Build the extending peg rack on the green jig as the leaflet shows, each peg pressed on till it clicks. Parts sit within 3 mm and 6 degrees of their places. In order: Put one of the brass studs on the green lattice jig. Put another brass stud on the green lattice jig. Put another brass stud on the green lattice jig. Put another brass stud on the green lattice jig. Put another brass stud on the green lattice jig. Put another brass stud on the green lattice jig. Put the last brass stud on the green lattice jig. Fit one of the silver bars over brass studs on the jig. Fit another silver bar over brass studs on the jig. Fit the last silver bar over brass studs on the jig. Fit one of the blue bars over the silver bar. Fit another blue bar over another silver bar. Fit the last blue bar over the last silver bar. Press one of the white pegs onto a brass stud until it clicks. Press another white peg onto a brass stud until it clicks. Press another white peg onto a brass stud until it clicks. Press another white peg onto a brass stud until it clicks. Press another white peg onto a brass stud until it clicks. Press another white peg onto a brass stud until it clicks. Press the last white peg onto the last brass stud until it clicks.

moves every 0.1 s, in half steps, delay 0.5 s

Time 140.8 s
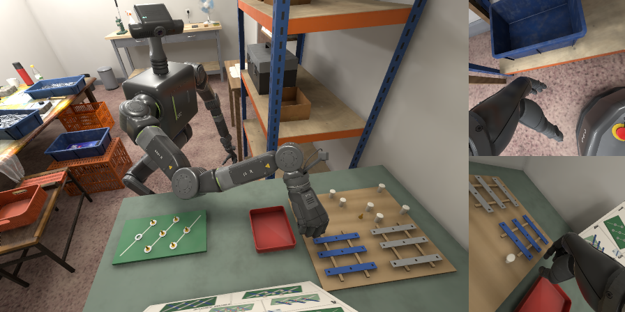C540 R553639333500600500545500411008t515530624i515563625m507544574r490540566l479539559e463619362 L475782558461584462427446457096t515512623i521394624m504394625r487393622l472396602e455654572

hold
hold
hold
hold
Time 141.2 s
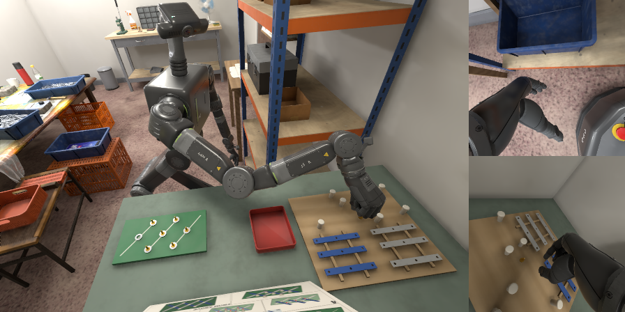C540 R588639345499600500557500418008t515530624i515563625m507544574r490540566l479539559e499619361 L479782557466584457434446448096t515512623i521394624m504394625r487393622l472396602e458654568

hold
hold
hold
hold
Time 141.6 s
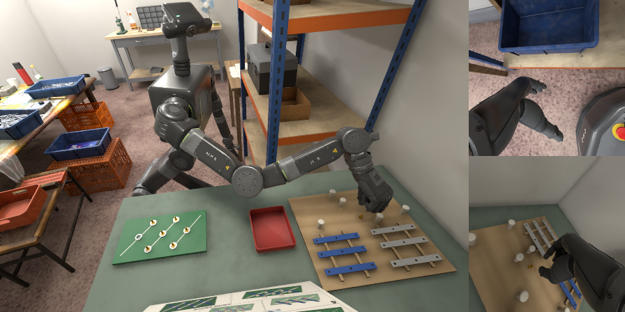C540 R595638349500600500560500420008t515530624i515563625m507544574r490540566l479539559e507619362 L479782557468584456435447446096t515512623i521394624m504394625r487393622l472396602e459654567

R503520506
R509542511500498500500
R507556513
R503550506
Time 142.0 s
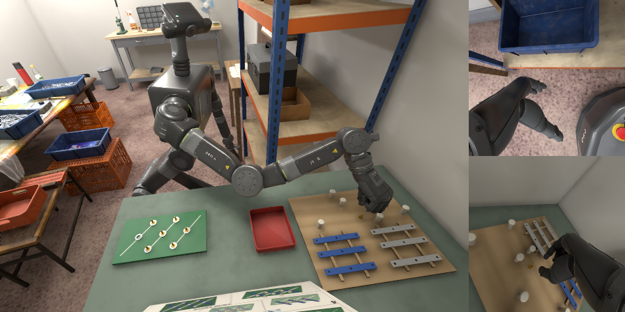C540 R595639349500600500560500420008t515530624i515563625m507544574r490540566l479539559e507619362 L480782557468584456436446446096t515512623i521394624m504394625r487393622l472396602e459654567

R500538500
R499530499
R500514500
hold
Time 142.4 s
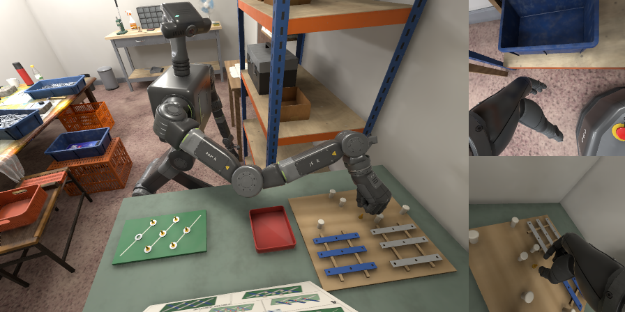C540 R596644350500600500560500420008t515530624i515563625m507544574r490540566l479539559e507621363 L480782557468584456435446446096t515512623i521394624m504394625r487393622l472396602e459654567

hold
hold
hold
hold
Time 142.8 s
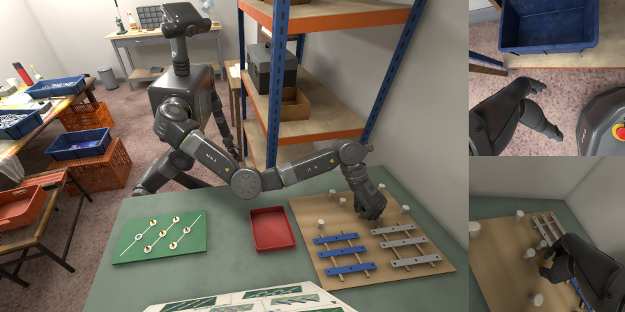C540 R596651351500600500560500420008t515530624i515563625m507544574r490540566l479539559e505624364 L480782557468584456435446446096t515512623i521394624m504394625r487393622l472396602e459654567

R497498497
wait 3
Rt500503500i500497500
Rt500505500i500495500
Rt500505500
Rt500505500i500495500
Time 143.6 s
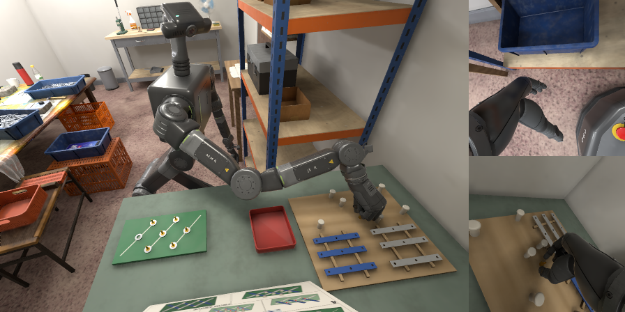C540 R596651351500600500560500420008t515530624i515563625m507544574r490540566l479539559e505625364 L480782557468584456435446446096t515512623i521394624m504394625r487393622l472396602e459654567

Rt500505500i500495500
Rt500505500i501495500
Rt500505500i501494500
Rt500501499i500498499
R500498500m500500499r500500499
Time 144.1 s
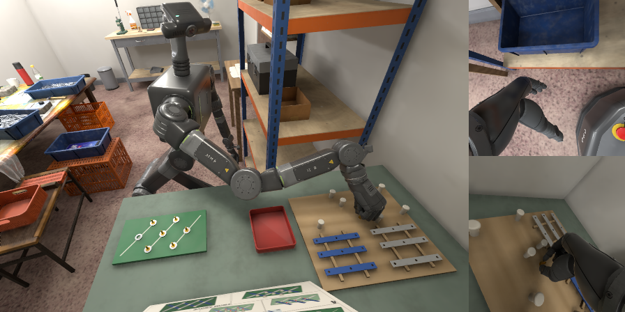C540 R596651351500600500560500420002t515535624i516559625m507544574r490540566l479539559e505625364 L480782557468584456435446446096t515512623i521394624m504394625r487393622l472396602e459654567

R500494500m500500498l500500499
R500486500
R499478499r500500499
R497472500
